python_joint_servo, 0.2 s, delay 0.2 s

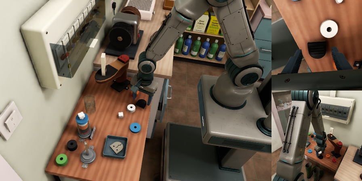R joints -12 29 -5 128 6 23 111, 448 51 48, 0 0 -100, 95 -32 0, 64. Torso joints 412. Camera 445 702 790, 4 -69 -73, -99 -13 7
arm.servo_j([-0.203, 0.507, -0.082, 2.229, 0.096, 0.408, 1.941])
arm.gripper.move(0.064)
torso.move(0.412)

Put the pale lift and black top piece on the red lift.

arm.servo_j([-0.200, 0.521, -0.079, 2.228, 0.100, 0.393, 1.938])
